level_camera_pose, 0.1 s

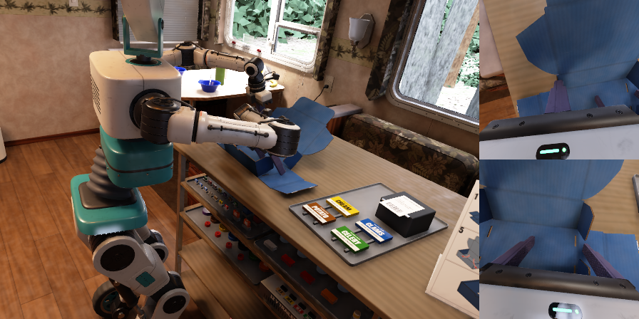R 190 608 1192, 50 82 29, 50 0 -86, 125. L 159 530 1389, 28 95 15, 49 0 -87, 0. Base. Camera 628, 5 45 89, 99 -11 0
R547652548550582529550500414125 L540633597528595515549500413000 B500500500

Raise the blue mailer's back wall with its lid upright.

R548656548549583527549500413126 L534635594525596514549500413000
